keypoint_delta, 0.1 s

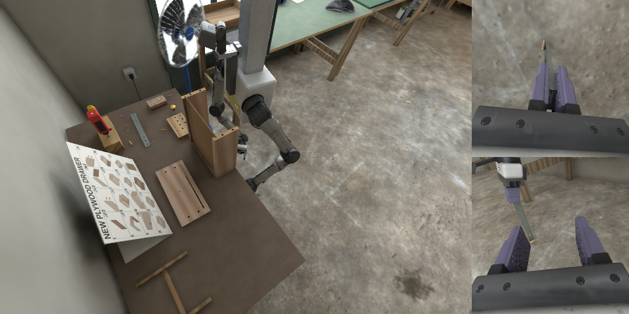R 102 1427 896, -12 0 -99, -99 0 12, 60. L 206 1472 609, 26 96 5, 40 -7 -91, 8. Base. Camera 1700, 4 85 53, 100 -5 0

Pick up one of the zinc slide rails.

R500500500 L492499517496501508502500493 B500500500
